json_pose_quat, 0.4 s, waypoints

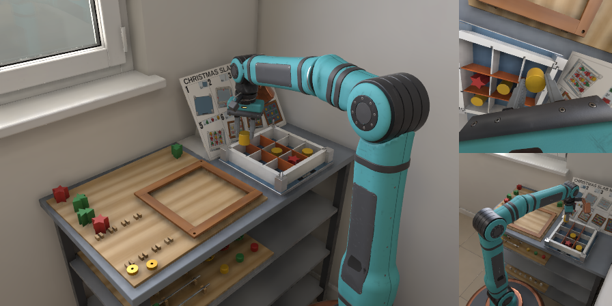R 515 -387 118, 0 1 -100, 99 12 1, 37. Camera 114 743 753, 32 -80 -51, -93 -38 1
{"arm": {"position": [0.515, -0.387, 0.118], "rotation": [0.003, -0.664, -0.748, -0.006], "gripper": 0.037}}

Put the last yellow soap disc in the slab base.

{"arm": {"position": [0.513, -0.401, 0.097], "rotation": [0.002, -0.672, -0.741, 0.002], "gripper": 0.027}}
